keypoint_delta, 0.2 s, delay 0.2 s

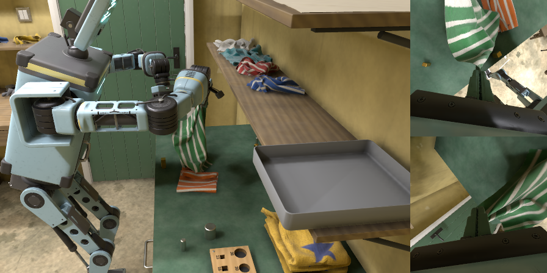R 1 546 1329, 10 81 58, -32 58 -75, 2. L -168 602 1363, 15 91 -39, -63 -21 -74, 2. Base. Camera 1600, 0 47 88, 100 0 0

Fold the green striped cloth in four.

R499524539502502497508497504 L499512507503501502496500497 B500500500
